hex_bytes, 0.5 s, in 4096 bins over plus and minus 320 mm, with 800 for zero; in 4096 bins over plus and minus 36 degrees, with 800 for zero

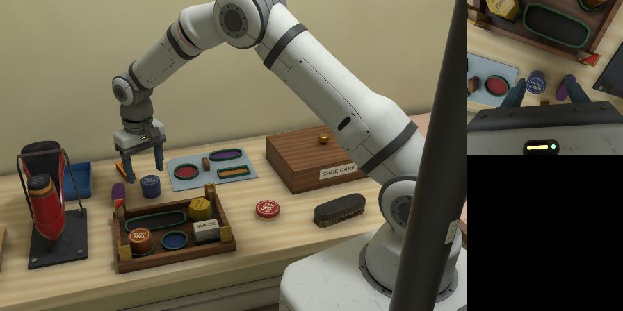R -230 673 983, 0 100 -1, -78 0 -63, 70. Base. Camera 769, -1 54 84, 100 2 0

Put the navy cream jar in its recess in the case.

7657858858087FB7185DB800800800
